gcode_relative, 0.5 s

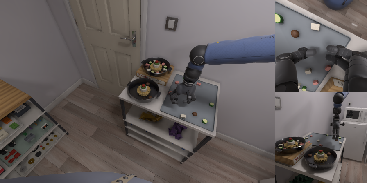R 691 -86 76, 1 0 -100, -21 98 0, 27, tips 0 -25 159, 15 24 160, -15 24 160. Camera 132 21 737, 63 22 -75, 32 -95 0

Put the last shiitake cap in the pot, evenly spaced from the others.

G91 G1 X-11.0 Y-96.5 Z-14.8 A0.1 B0.0 C-17.9 S26.5
